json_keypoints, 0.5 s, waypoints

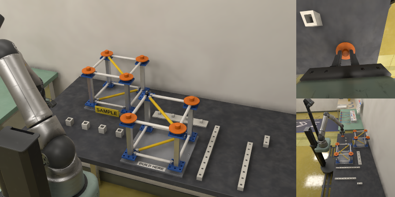R 376 336 22, 1 0 -100, -100 0 -1, 25. Base. Camera -714 -633 1032, 78 31 -54, 36 -93 -2
{"arm": {"points": [375.3, 335.9, 141.7, 398.4, 336.3, 21.8, 353.6, 336.1, 21.5]}, "base": [0.0, 0.0, 0.000]}

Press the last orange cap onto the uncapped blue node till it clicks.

{"arm": {"points": [375.1, 335.4, 152.5, 386.2, 335.8, 32.6, 366.2, 335.7, 32.4]}}
